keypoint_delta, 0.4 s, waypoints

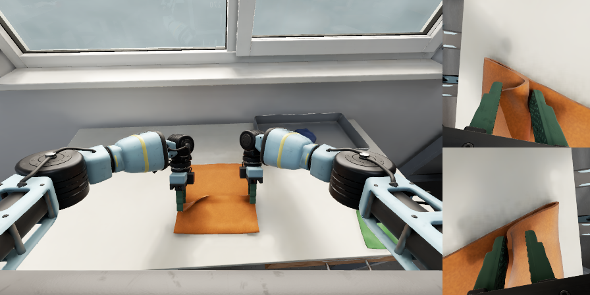R 109 586 286, 0 76 -65, 1 -65 -76, 22. L -138 584 262, -1 76 -65, -1 65 76, 34. Base. Head 0 48. Camera 1379, 0 74 67, 100 0 0

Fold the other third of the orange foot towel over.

R500497521 L501496524500499499500499500 B500500500 E500500
